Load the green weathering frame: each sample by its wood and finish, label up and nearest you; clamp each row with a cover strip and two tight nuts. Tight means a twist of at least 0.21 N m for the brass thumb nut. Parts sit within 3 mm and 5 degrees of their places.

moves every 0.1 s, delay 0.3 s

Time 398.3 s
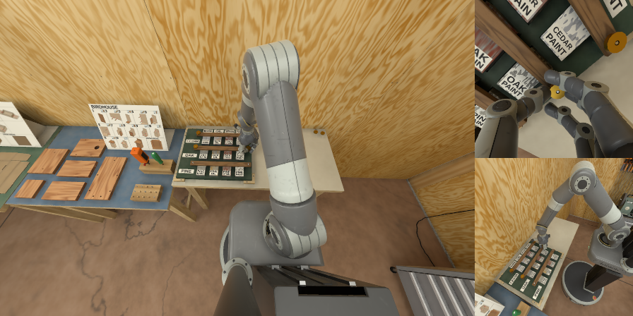C560 R518704386507600505574492567021t500483675i530494673m500528678r470495673e518551331

R501500501
R500500500500500500500t500519492
hold
Ri500499500m500476493
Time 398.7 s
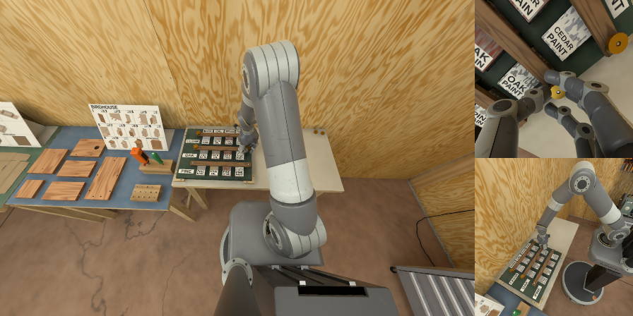C560 R518704386507600504574492567021t500484675i530494673m500528678r470495673e518551331

hold
R501500501t500513495m500483495r500499500
R501499503501502500500t500504499m500495499r500499500
R502499505502503500500t500499500i500502500m500501500r500501500
Rt500498499i500503500m500502500r500503500
R501500504t500498499i500505500m500504500r500505500
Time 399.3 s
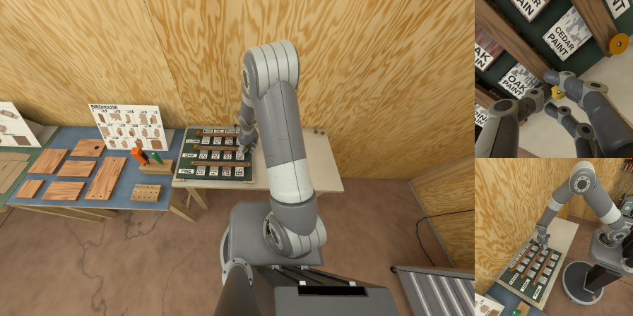C560 R518704385507600504573492567021t500484675i530493673m500529679r470495673e517551330

Rt500498499i500507501m500505500r500507501
Rt500489500i500526504m500512500r500526504
Rt500487499m500508499
Rt500487499i500520503m500503499r500520503
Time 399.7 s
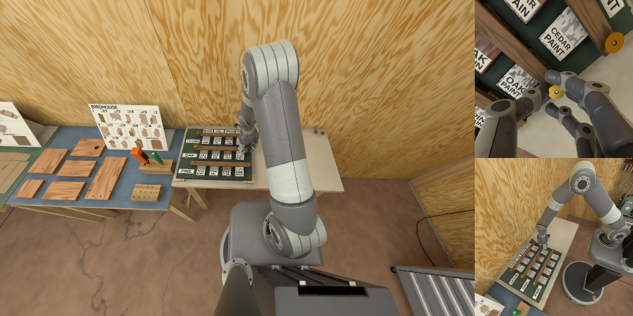C560 R518704386507600505575491566031t500478676i530498673m500532679r470499673e517551330

Rt500496500i500513502m500496500r500512502
Rt500501500m500494500
Rt500503501i500505501m500493500
R500499500499498501500i500503501m500493500
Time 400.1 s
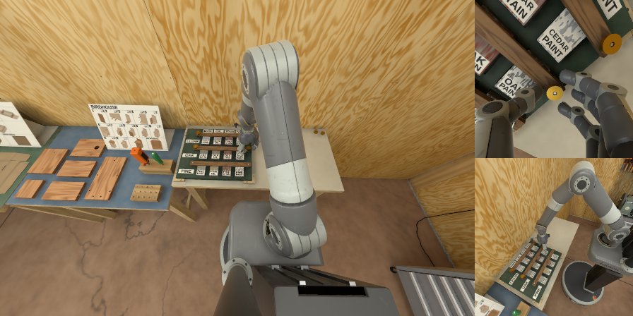C560 R518704387507600506575491566049t500467675i530521677m500539678r470522677e517551330

R502498501496492504500m500494500r500501500
R503498502494485506500t500501500i500501500
R503499502496474504500
R501499501498463502500
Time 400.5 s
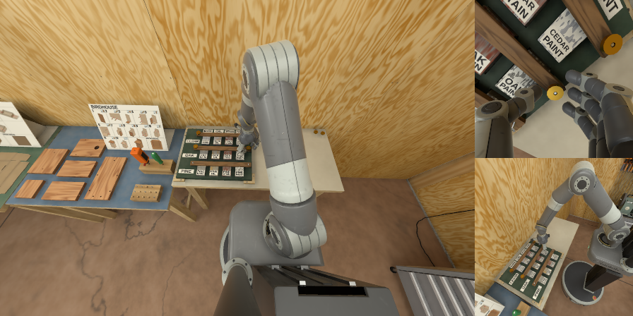C560 R518703387506600504573493568039t500469676i530527678m500531678r470527678e521551331

R499499500499456501500
R501500500500452500500
R502500500500450500500
R500500500500450500500
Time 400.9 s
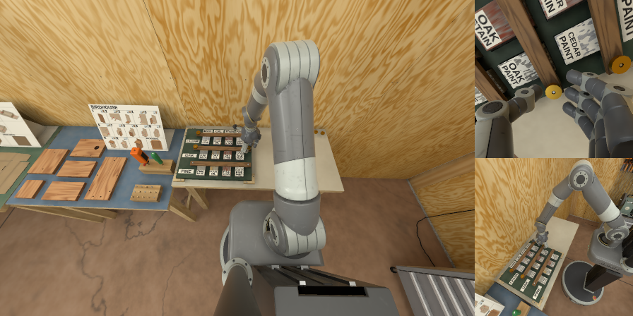C560 R519703387500600500527500596036t500469676i530528678m500528678r470528678e532552334

R500500500500451500500
R501500500500452501500
R501501500501454502500
R502502499503459504500
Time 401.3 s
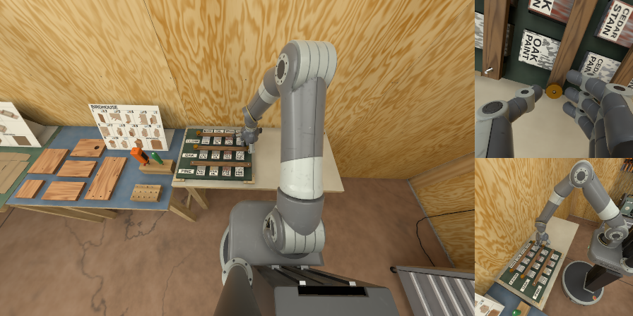C560 R519703387500600500452500588036t500469676i530528678m500528678r470528678e539552335

R502502498503470505500
R503501499503481505500
R501500500502490503500
R500500500500497501500
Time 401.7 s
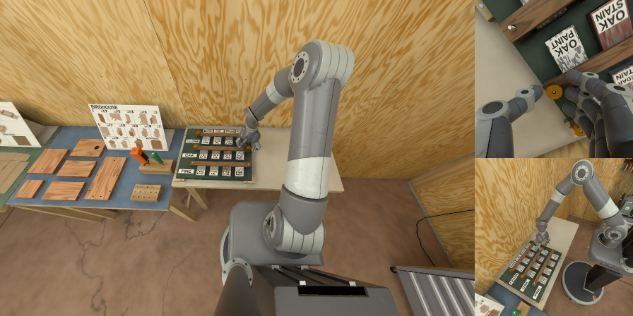C560 R520704387495600502411494545036t500469676i530528678m500528678r470528678e550554335

hold
hold
Rt500505500i500495500m500495500r500496500
hold
